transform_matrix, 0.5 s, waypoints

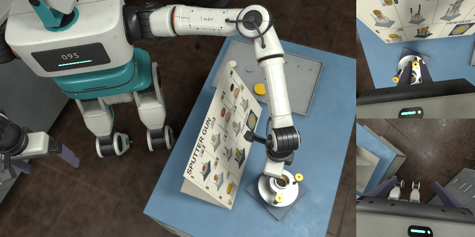R 433 -79 358, 0 0 -100, 0 -100 0, 128. L 457 541 134, 0 -1 -100, -92 40 -1, 24. Base. Camera 726 337 1127, -44 -6 -89, 9 99 -12
right matrix: 1.000 0.000 0.000 0.433 0.000 -1.000 0.001 -0.079 0.000 -0.001 -1.000 0.358; gripper: 0.128
left matrix: -0.403 -0.915 0.004 0.457 -0.915 0.403 -0.006 0.541 0.004 -0.006 -1.000 0.134; gripper: 0.024
base: 0.000 0.000 0.000

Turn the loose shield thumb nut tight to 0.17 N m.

right matrix: 1.000 0.000 0.000 0.433 0.000 -1.000 0.000 -0.079 0.000 0.000 -1.000 0.358
left matrix: -0.733 -0.680 0.001 0.457 -0.680 0.733 -0.007 0.541 0.004 -0.006 -1.000 0.134; gripper: 0.039
